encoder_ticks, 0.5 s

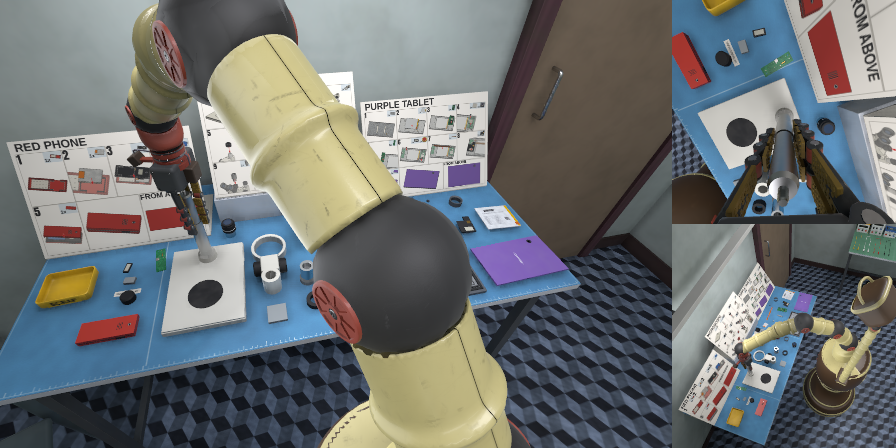R joints -35 35 14 74 0 57 137, 604 399 141, -1 0 -100, 98 -22 -1, 29. Torso joints 181. Base. Camera -13 137 695, 72 -9 -69, -11 -99 1
1654,2441,2212,2886,2053,2699,3604,29,181,0,0,2048

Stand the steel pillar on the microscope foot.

1655,2443,2213,2884,2054,2700,3734,40,181,0,0,2048
